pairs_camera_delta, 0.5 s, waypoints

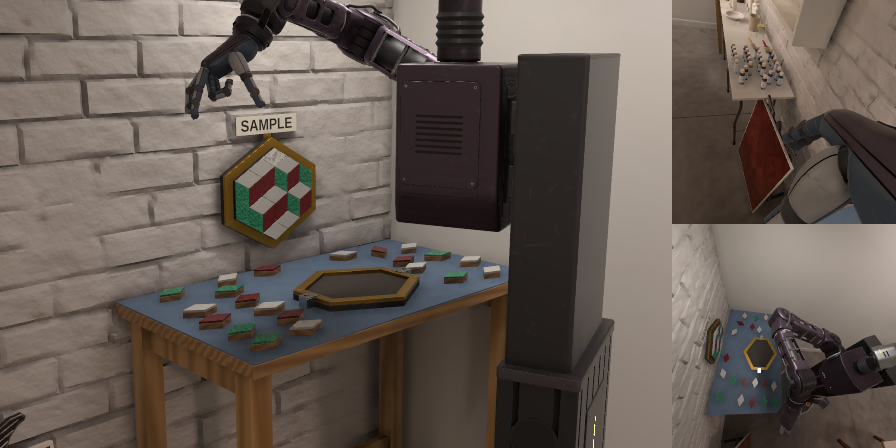R -166 -179 1243, 15 97 -18, -99 14 -6, 81, tips 13 -11 103, 20 89 104, 5 90 105, -9 34 56, -18 33 50. Base. Camera 494, 0 -98 -21

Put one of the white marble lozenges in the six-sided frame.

position x=-39 y=+38 z=+165 rotation rx=-27.1 ry=-1.7 rz=+15.2 thumb thumb_x=+0 thumb_y=+0 thumb_z=+0 index index_x=+0 index_y=+0 index_z=+0 middle middle_x=+0 middle_y=+0 middle_z=+0 ring ring_x=+0 ring_y=+0 ring_z=+0 little little_x=+0 little_y=+0 little_z=+0
